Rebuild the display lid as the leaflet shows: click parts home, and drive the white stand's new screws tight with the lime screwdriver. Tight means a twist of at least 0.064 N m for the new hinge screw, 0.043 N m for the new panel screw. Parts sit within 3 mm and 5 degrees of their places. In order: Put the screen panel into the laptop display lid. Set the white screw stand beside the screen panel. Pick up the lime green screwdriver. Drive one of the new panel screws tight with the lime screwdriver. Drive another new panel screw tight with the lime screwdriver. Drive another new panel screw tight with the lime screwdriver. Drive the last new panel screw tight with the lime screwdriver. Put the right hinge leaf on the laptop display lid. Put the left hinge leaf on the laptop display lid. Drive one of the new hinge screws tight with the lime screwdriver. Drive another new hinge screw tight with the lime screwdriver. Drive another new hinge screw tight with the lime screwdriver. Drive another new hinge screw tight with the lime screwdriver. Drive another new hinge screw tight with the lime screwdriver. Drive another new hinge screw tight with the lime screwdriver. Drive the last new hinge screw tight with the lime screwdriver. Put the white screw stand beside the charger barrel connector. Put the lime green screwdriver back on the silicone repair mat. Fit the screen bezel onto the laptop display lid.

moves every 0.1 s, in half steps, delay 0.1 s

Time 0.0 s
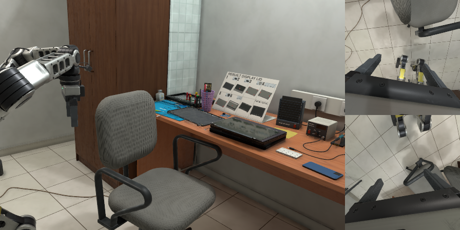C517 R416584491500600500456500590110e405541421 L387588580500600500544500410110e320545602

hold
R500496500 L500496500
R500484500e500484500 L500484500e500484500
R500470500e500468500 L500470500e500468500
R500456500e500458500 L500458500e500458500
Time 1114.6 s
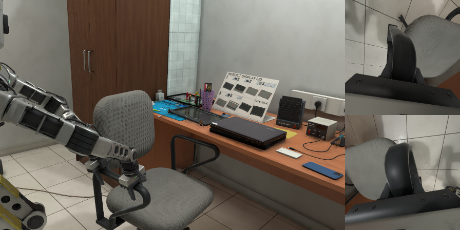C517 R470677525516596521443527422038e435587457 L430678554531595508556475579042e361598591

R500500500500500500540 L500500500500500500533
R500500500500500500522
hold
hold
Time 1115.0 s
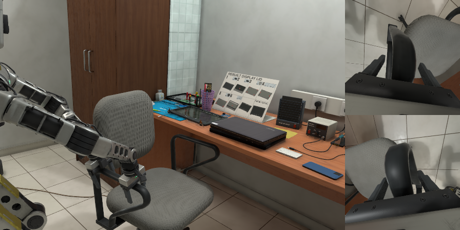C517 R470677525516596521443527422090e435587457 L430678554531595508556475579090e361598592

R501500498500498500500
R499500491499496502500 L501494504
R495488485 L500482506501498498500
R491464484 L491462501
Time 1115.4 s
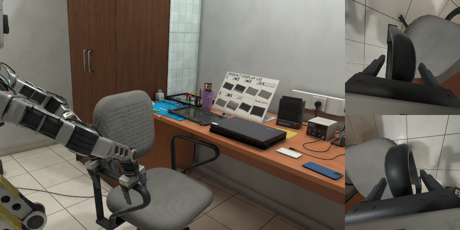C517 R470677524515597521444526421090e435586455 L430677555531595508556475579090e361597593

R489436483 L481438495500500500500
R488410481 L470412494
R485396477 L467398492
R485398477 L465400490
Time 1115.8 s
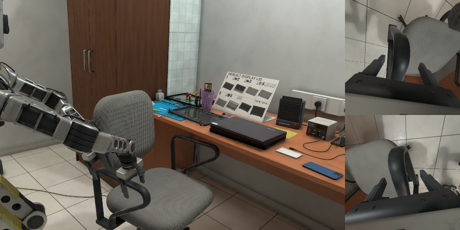C517 R467661520516596521444526421090e438577444 L426661554532594508556474579090e359591600

R485414482 L471416492
R490442488e503466475 L481444495
R494468494 L490468498
R499486497 L496488499
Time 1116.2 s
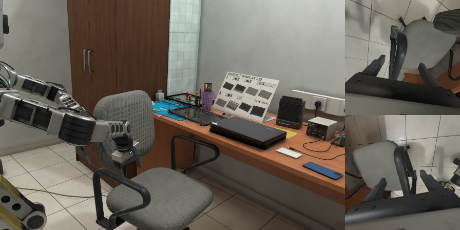C517 R464645516516596521444526421090e438570438 L420646552532594508556474579090e358586604

R500496500 L498498499
hold
hold
L500500500
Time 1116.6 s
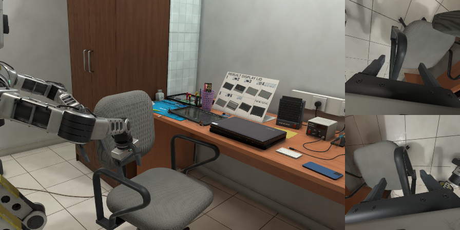C517 R464644516515597521444526421090e438569438 L420645552532594508556474579090e358586604

hold
hold
hold
hold
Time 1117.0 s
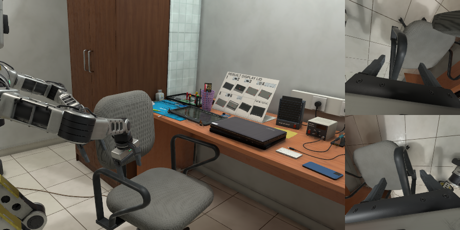C517 R464644516515597521444526421090e438569438 L420645552532594508556474579090e358586604

hold
hold
hold
hold
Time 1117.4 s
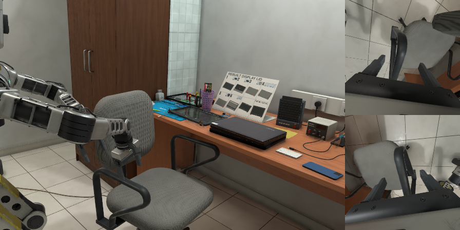C517 R464644516515597521444526421090e438569438 L420645552532594508556474579090e358586604

done
